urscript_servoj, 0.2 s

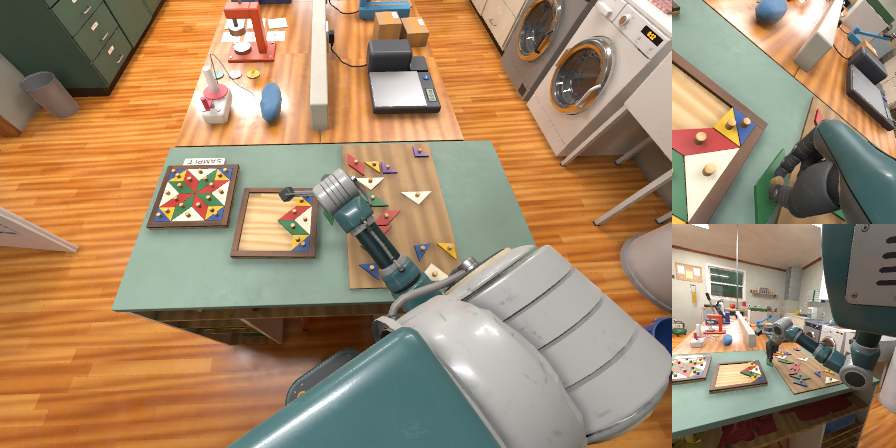R joints -1 14 -4 115 -7 -83 37, 472 -241 67, -1 0 -100, 87 -50 -1, 1, tips 14 35 125, 16 57 126, 6 44 69, -10 41 61, -21 40 55. Torso joints 850. Base. Head -32 60. Camera 108 -38 694, 42 -26 -87, -52 -85 0
servoj([-0.0162, 0.2509, -0.0642, 2.0082, -0.1268, -1.4557, 0.6374])
rq_move(253)
set_thumb([0.014, 0.035, 0.125])
set_index([0.016, 0.057, 0.126])
set_middle([0.006, 0.044, 0.069])
set_ring([-0.010, 0.041, 0.061])
set_little([-0.021, 0.040, 0.055])
set_torso([0.850])
set_base([0.000, 0.000, 0.0000])
set_head([-0.5507, 1.0521])

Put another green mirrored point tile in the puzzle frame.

servoj([0.1131, 0.1933, -0.1985, 1.8918, -0.2941, -1.5594, 0.8565])
rq_move(255)
set_thumb([0.015, 0.042, 0.123])
set_index([0.017, 0.050, 0.124])
set_torso([0.851])
set_base([0.000, 0.000, 0.0001])
